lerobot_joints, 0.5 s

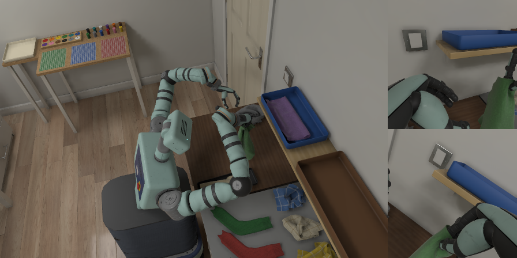R joints 129 44 -55 99 112 -118 126, 535 37 1109, 16 26 -95, 99 0 16, 0, tips 14 31 105, 18 43 106, 4 39 106. L joints 101 96 -40 116 129 -70 91, 514 175 1106, 0 -71 -71, -100 0 0, 34, tips 12 -16 104, 18 -62 105, 4 -63 105. Torso joints 98. Base. Camera 181 -884 2262, 8 64 -76, 97 -22 -9
{"right_j1.pos": 129.0, "right_j2.pos": 43.8, "right_j3.pos": -55.0, "right_j4.pos": 99.4, "right_j5.pos": 111.6, "right_j6.pos": -117.8, "right_j7.pos": 126.3, "right_grip.pos": 0, "right_thumb_x.pos": 13.9, "right_thumb_y.pos": 31.5, "right_thumb_z.pos": 104.9, "right_index_x.pos": 17.5, "right_index_y.pos": 42.7, "right_index_z.pos": 105.6, "right_middle_x.pos": 4.0, "right_middle_y.pos": 39.0, "right_middle_z.pos": 105.6, "left_j1.pos": 100.7, "left_j2.pos": 95.6, "left_j3.pos": -40.5, "left_j4.pos": 115.9, "left_j5.pos": 128.7, "left_j6.pos": -70.2, "left_j7.pos": 90.9, "left_grip.pos": 42, "left_thumb_x.pos": 12.3, "left_thumb_y.pos": -15.9, "left_thumb_z.pos": 104.5, "left_index_x.pos": 17.8, "left_index_y.pos": -62.4, "left_index_z.pos": 105.2, "left_middle_x.pos": 3.5, "left_middle_y.pos": -62.7, "left_middle_z.pos": 105.3, "t1.pos": 97.6, "forward.pos": 0.0, "left.pos": 0.0, "turn_left.pos": 0.0}

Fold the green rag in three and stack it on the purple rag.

{"right_j1.pos": 129.0, "right_j2.pos": 43.8, "right_j3.pos": -55.0, "right_j4.pos": 99.4, "right_j5.pos": 111.6, "right_j6.pos": -117.8, "right_j7.pos": 126.3, "right_grip.pos": 0, "right_thumb_x.pos": 15.4, "right_thumb_y.pos": 53.8, "right_thumb_z.pos": 95.4, "right_index_x.pos": 16.1, "right_index_y.pos": 27.2, "right_index_z.pos": 98.4, "right_middle_x.pos": 4.7, "right_middle_y.pos": 31.1, "right_middle_z.pos": 100.7, "left_j1.pos": 100.7, "left_j2.pos": 95.6, "left_j3.pos": -40.5, "left_j4.pos": 115.9, "left_j5.pos": 128.6, "left_j6.pos": -70.2, "left_j7.pos": 90.9, "left_grip.pos": 42, "left_thumb_x.pos": 12.4, "left_thumb_y.pos": -15.6, "left_thumb_z.pos": 104.5, "left_index_x.pos": 17.8, "left_index_y.pos": -62.2, "left_index_z.pos": 105.1, "left_middle_x.pos": 3.6, "left_middle_y.pos": -62.2, "left_middle_z.pos": 105.2, "t1.pos": 97.6, "forward.pos": -0.1, "left.pos": 0.0, "turn_left.pos": 0.0}
